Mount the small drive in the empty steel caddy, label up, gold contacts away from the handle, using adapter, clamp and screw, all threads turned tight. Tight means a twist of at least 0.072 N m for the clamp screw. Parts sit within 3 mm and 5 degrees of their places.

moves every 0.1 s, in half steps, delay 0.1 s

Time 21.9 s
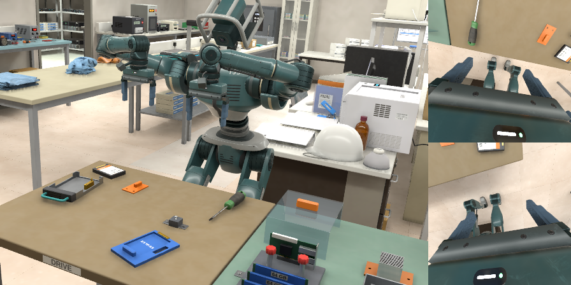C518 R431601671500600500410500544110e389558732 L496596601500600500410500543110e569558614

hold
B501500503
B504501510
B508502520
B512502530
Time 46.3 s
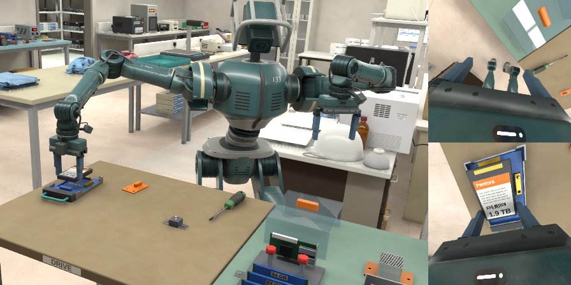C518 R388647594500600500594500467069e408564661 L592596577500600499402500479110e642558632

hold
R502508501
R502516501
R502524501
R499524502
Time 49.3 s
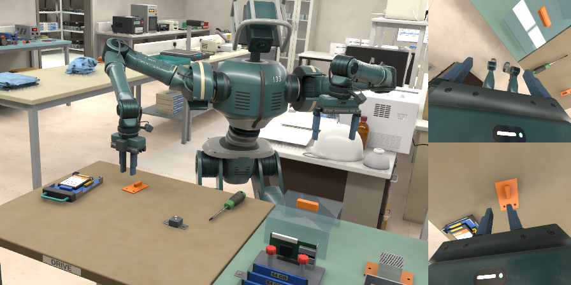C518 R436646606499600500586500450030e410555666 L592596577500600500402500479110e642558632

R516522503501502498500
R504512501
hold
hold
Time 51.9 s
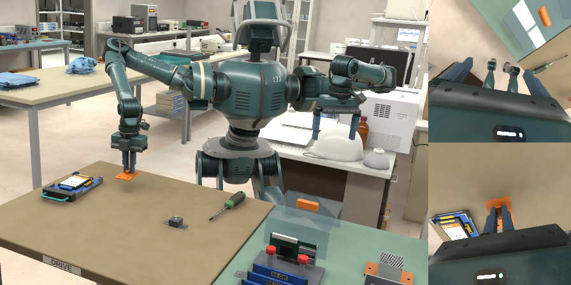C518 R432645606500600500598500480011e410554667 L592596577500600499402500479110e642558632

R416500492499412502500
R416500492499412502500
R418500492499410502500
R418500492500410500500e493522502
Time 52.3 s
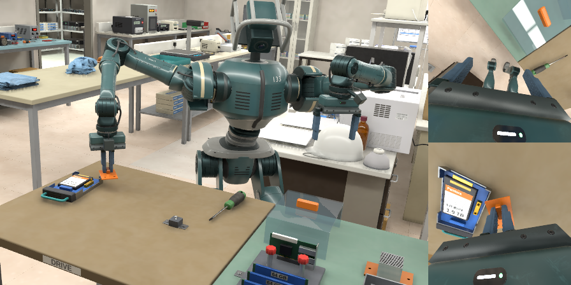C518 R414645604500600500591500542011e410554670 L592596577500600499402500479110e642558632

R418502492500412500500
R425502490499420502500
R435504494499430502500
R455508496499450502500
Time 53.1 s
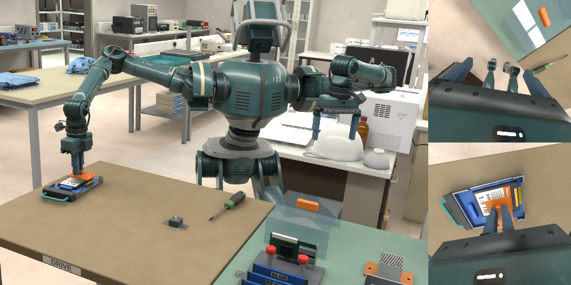C518 R393647602500600500533500594011e408561668 L592596577500600499402500479110e642558632

hold
R497508501
R497516501
R498520499
R498518499
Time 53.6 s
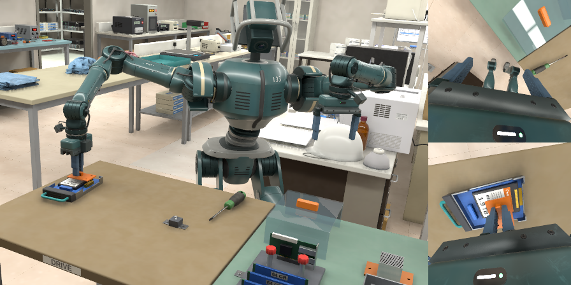C518 R392649602500600500533500594011e408561667 L592596577500600499402500479110e642558632

R500514500
R500510500
R500506500
hold
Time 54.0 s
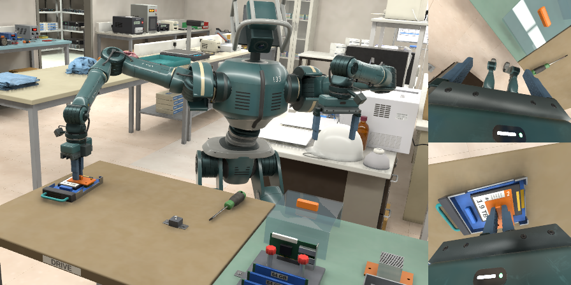C518 R392652602500600500533500594011e408562666 L592596577500600499402500479110e642558632

hold
R500502500500498500510
R500502500500498500509
hold
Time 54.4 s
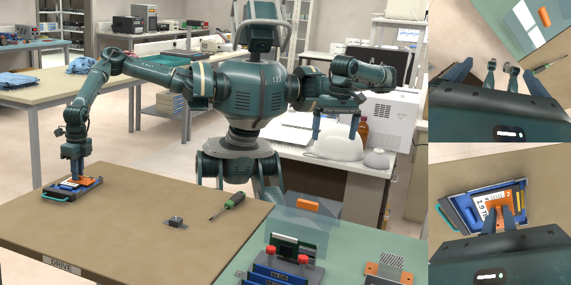C518 R392652602500600500532500595020e408562666 L592596577500600499402500480110e642558632

hold
R505490497
R508472494500498500500
R527464481500492500500
R556472464500486500500
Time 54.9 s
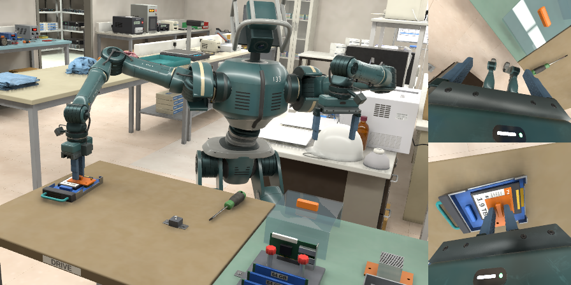C518 R393649601500600500531500595020e408562666 L592596577500600500402500479110e642558632

R578486448500480500504
R587494440500476500500
R589500439500476500500
R589502440500476500500
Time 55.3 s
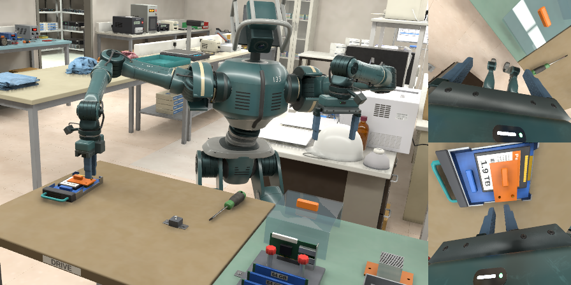C518 R408645591500600500518500598020e408565661 L592596577500600499402500479110e642558632

R589500440500476500500
R589500440500476500500
R589500439499476497500
R589500439499476497500
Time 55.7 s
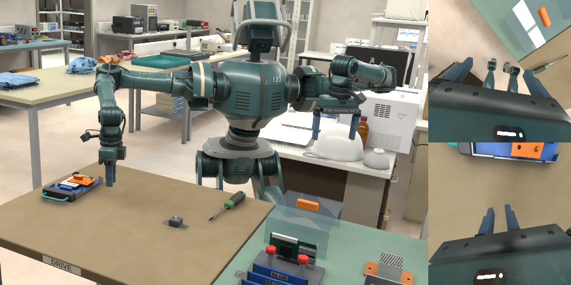C518 R427645579499600500500500600024e408576649 L592596577500600499402500479110e642558632

R589500440500476500500
R589500440500476500500e536556421
R589500440500476500500e545550420
R589500440500476500500e554546419
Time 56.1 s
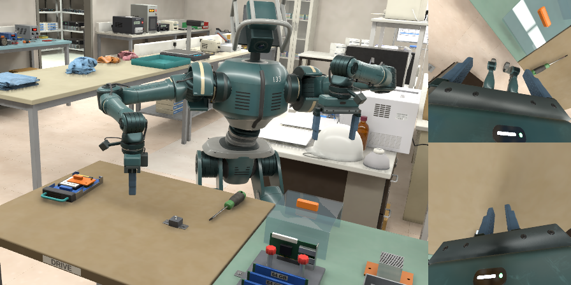C518 R446646566500600500483500598024e414591633 L592596577500600499402500479110e642558632

R591502441500474500500e559540422
R589500440498474499500
R584500443498478499500
R575504449500480500500
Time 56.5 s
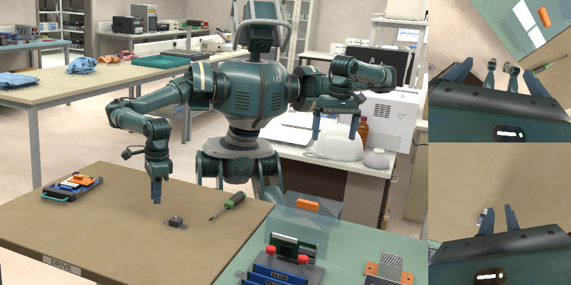C518 R465645553500600500465500594024e426599617 L592596577500600499402500479110e642558632

R559510460500484500500
R537518476500490500500
R516516488
R506510496498498499500
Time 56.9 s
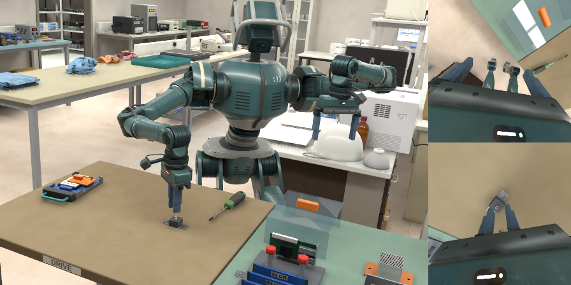C518 R477647545500600501454499589024e437602607 L593596577500600499402500479110e642558632

hold
hold
hold
R500500500500484500500
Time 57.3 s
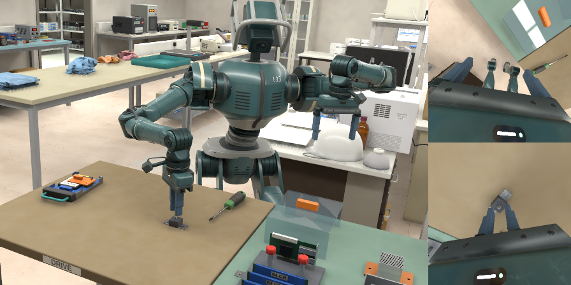C518 R478649544500600500453500588024e438602607 L592596577500600499402500479110e642558632

R500502500500466500500
R500506500500452500500
R498508499500446500500
R499506497500442500500
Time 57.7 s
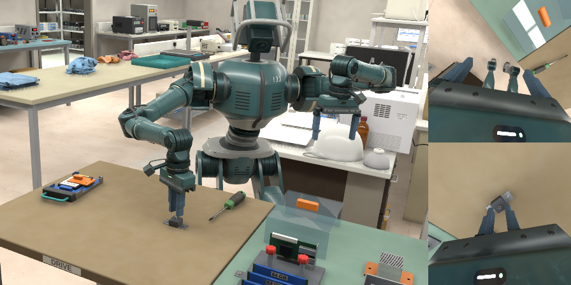C518 R478650544500600500432500573024e438602607 L592596577500600499402500479110e642558632

R501506498500444500500
R503512499500458500500
R500518500500476500476
R500514500500488500500
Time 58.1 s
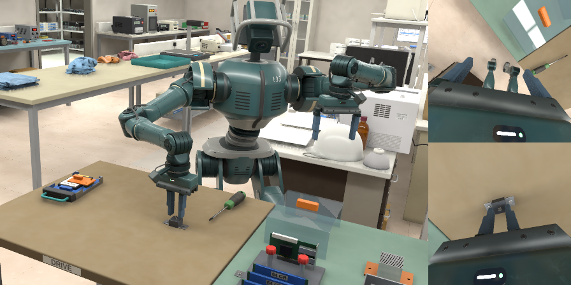C518 R478652544500600500411500545023e438602606 L592596577500600499402500479110e642558632

hold
R500500500
hold
hold
hold
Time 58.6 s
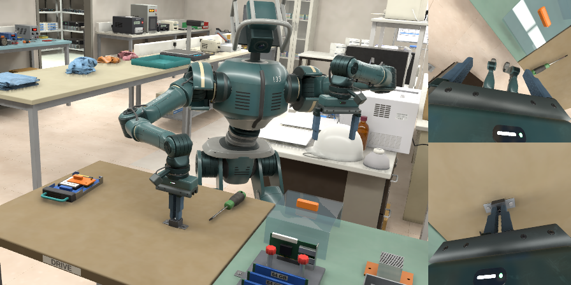C518 R478653544500600500409500542008e438602606 L592596577500600499402500479110e642558632

hold
R500492500
R497480501
R489464507
R474456517
R447466535
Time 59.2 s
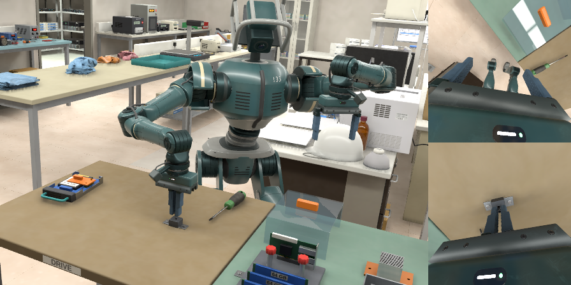C518 R477649544500600500409500542008e437601607 L592596577500600500402500479110e642558632

R425484551500498500500
R412496558
R411498560
R411500560500498500500
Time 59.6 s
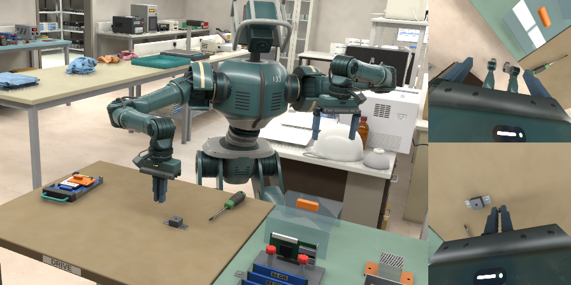C518 R463644554500600500409500542008e425596618 L592596577500600500402500480110e642558632

R411500560
R411500560500498500500
R412500558
R412500558502498501500
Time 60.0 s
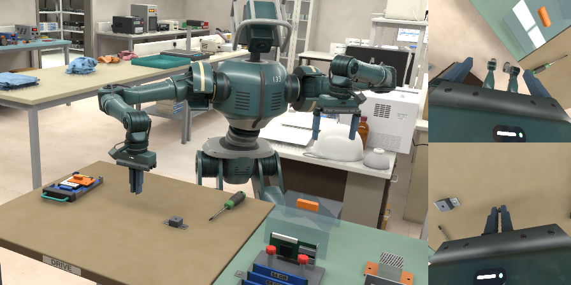C518 R444644566500600499409500541008e413588635 L592596577500600500402500479110e642558632

R411500560
R411500560500498500500
R411500560
R414500558500498500500
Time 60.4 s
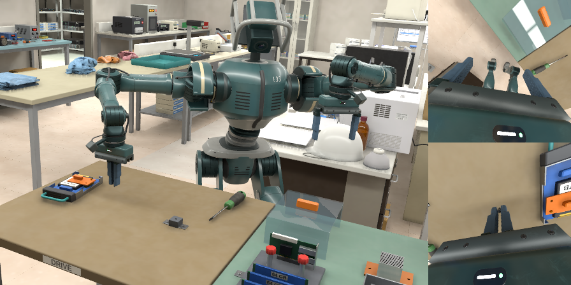C518 R425644579500600500408500539008e407576650 L592596577500600500402500479110e642558632

R414502558
R419506554499498502500
R430510547
R455518529
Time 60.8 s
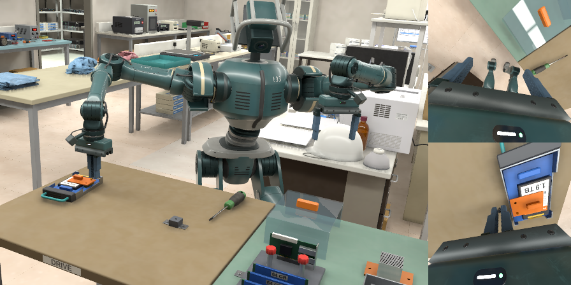C518 R407645591500600500408500538008e407566662 L592596577500600499402500479110e642558632

R479522514
R494516504
R497506501
hold
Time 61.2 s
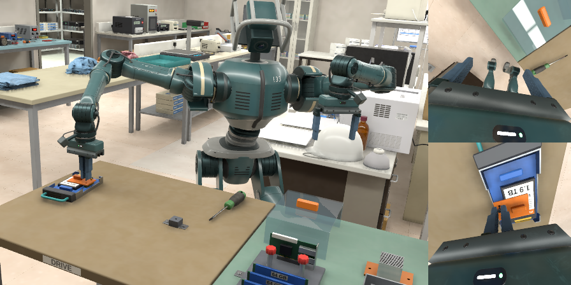C518 R401648595500600499407500538008e408564664 L592596577500600500402500479110e642558632

hold
R503506499
R503510497
R501512498
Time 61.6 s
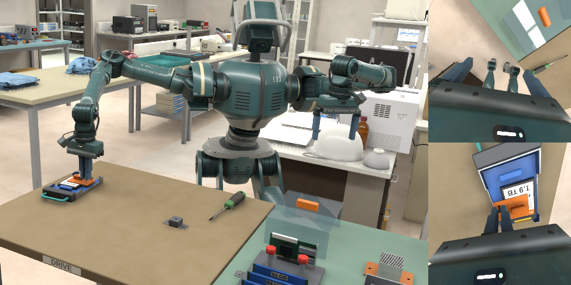C518 R401649595500600499407500538008e407565664 L592596577500600499402500479110e642558632

R498512499
R500510500
R500508500
R500506500
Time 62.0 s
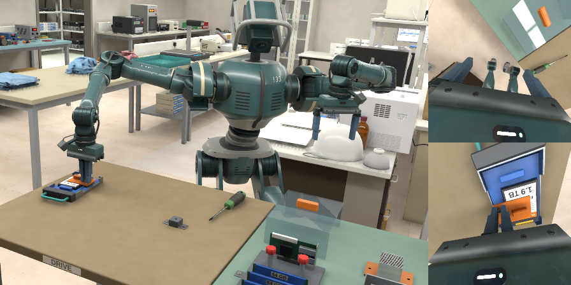C518 R401651595500600499407500538008e407565663 L592596577500600499402500479110e642558632

hold
hold
R500502500501548498500e498508499
R500502500501596498500
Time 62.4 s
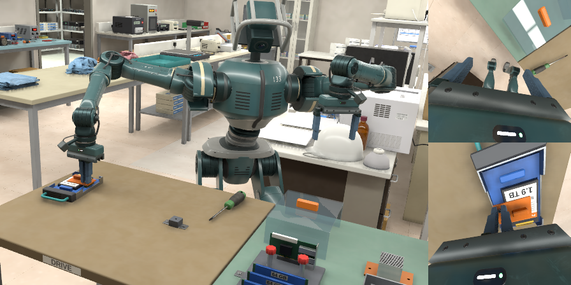C518 R401652595500600499409500541008e407566663 L593596577500600499402500479110e642558632

R500502500501618498500
R500502500500620500500
R499502502500620500500
R501502503501620498500
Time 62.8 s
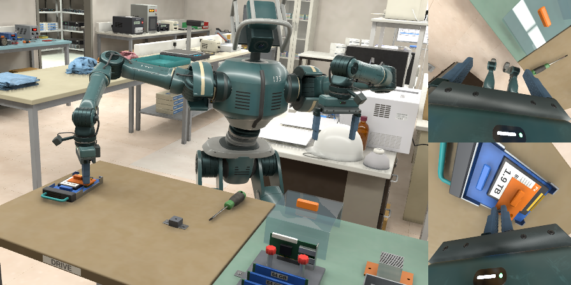C518 R401652595500600500471500596008e407565662 L592596577500600499402500480110e642558632

R501502503501620498500e500502500
R502502501501620498500
R502502501503620499500
R502502501503620499500
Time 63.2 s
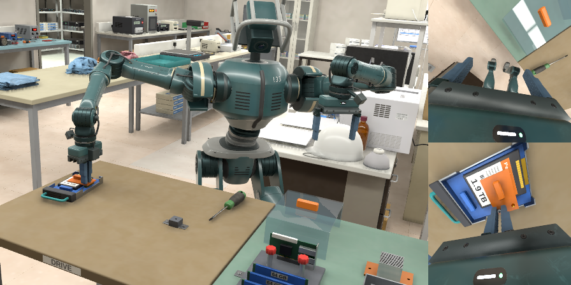C518 R401652595500600500554500584008e407565662 L592596577500600500402500479110e642558632

R502502501500620500500
R502502501500620500500
R502502501501620498500
R502502501501620498500e500500500
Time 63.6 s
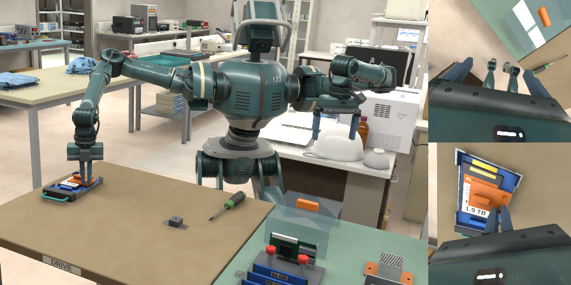C518 R401652595500600500599500512008e408563661 L592596577500600499402500479110e642558632

R502502501501620498500
R502502501501620498500
R502502501501620498500
R502502501500618500500
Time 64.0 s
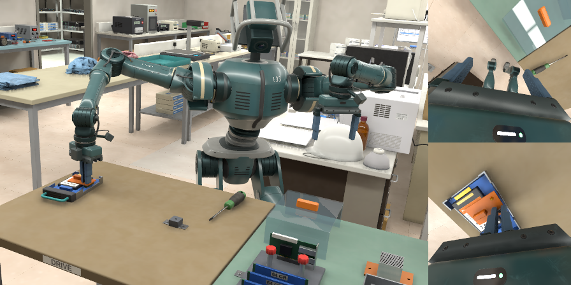C518 R401652595500600499573500431008e408562661 L592596577500600499402500479110e642558632

R502502501503620499500
R502502501503620499500e500500494
R502502501501620498500
R502502501500620500500
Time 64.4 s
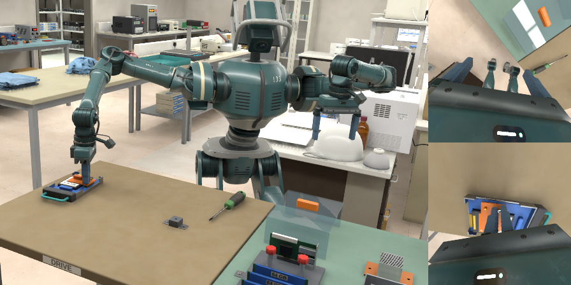C518 R401652595500600500494500400008e409561660 L592596577500600499402500480110e642558632

R502502501501620498500
R502502501501620498500e501498496
R502502501501620498500
R500500500503610499510
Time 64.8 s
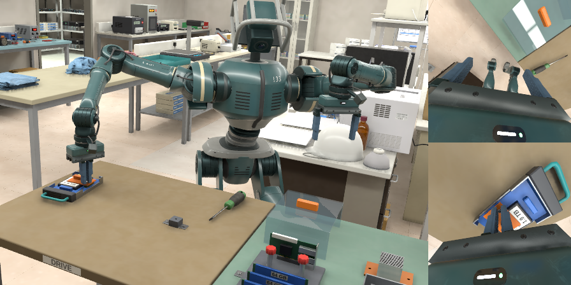C518 R401652595500600499419499441008e409560659 L592596577500600500402500479110e642558632

R502500501503570499508
R500500500500528500500
hold
R498500499500492500500
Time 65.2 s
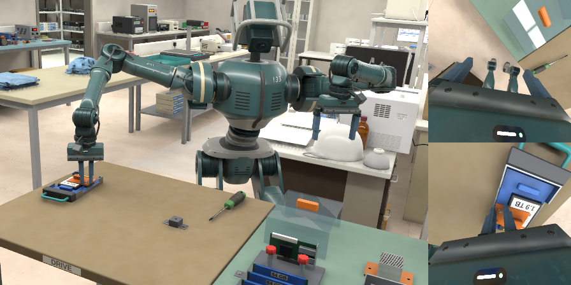C518 R401652595500600500402500480016e409559659 L592596577500600499402500479110e642558632

R500498500500450500500
R500496500500404500500
R500496500500382500500
R500498500500378500500e495514509
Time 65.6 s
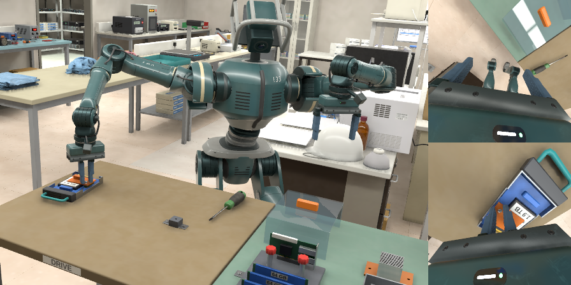C518 R401651595500600500421500438016e409559659 L592596577500600499402500479110e642558632

R500498500500378500500
R501498498498378499500
R500500500500378500500
R500500500499376502500
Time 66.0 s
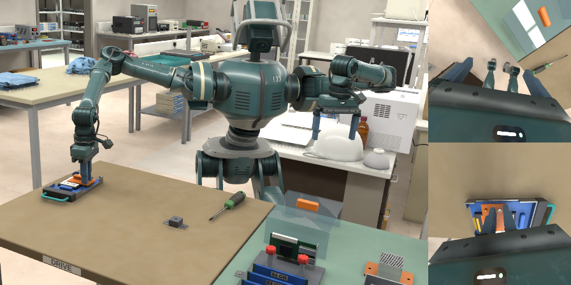C518 R401651595500600500499500400016e408561660 L592596577500600499402500480110e642558632

R500500500499378502500
R500500500498378499500
R500500500500378500500e497512503
R500500500500378500500
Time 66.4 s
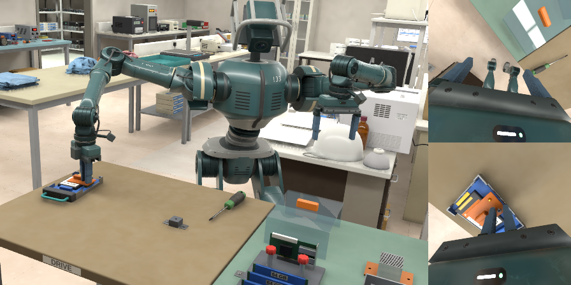C518 R401651595500600500577500436016e408562661 L592596577500600500402500479110e642558632

R500500500500376500500
R500500500500378500500
R500500500500378500500
R498500499498378499500
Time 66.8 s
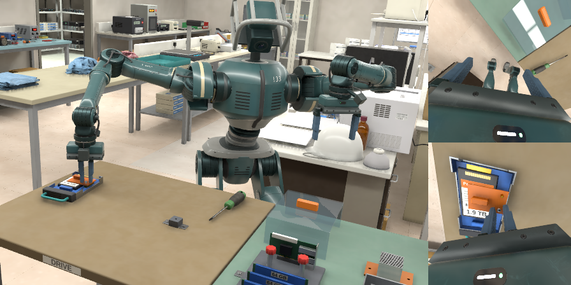C518 R401651595500600500598500520016e408563661 L592596577500600499402500479110e642558632

R498500499498378499500e498508506
R500498500499378502500
R500500500499376502500
R500500500500378500500
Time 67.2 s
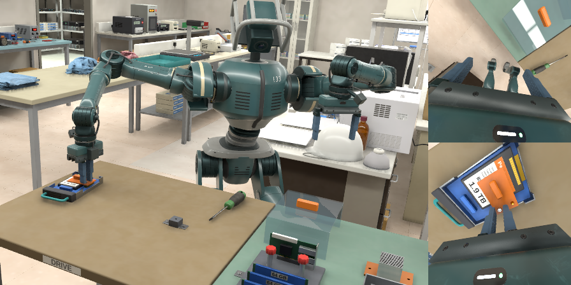C518 R401651595500600500545500589016e408565662 L592596577500600500402500479110e642558632

R500502500500378500500
R500502500500378500500
R500502500500378500500e498510506
R500502500500386500500
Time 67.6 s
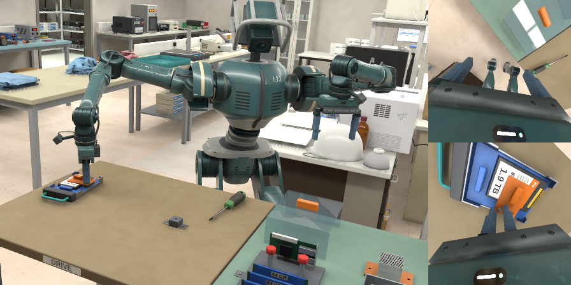C518 R401651595500600500459500591016e407565662 L592596577500600499402500479110e642558632

R500502500500426500500
R500500500500472500500
hold
R500500500500500500500
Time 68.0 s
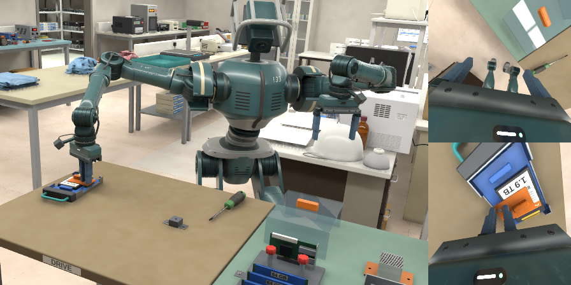C518 R401651595500600500424500565016e407566663 L592596577500600499402500479110e642558632

hold
R500500500500500500484
hold
hold
hold
